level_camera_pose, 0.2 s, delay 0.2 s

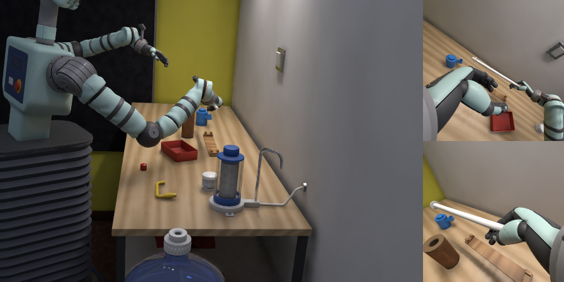R 25 460 1869, -31 64 70, 93 6 36, 0, tips 10 46 100, 16 36 102, 4 32 100. L -193 295 1982, 46 32 -83, -71 -42 -56, 37, tips 13 -15 104, 18 -64 105, 4 -64 105. Base. Camera 640, 2 31 95, 100 -7 0
R506615717469564570593506536000t500500500i500500500m500500500 L452574745546532417429458444037t500500500i500500500m500500500 B500500500

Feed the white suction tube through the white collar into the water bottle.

R510633715473569567595507531000t505509496i500494498m499501502
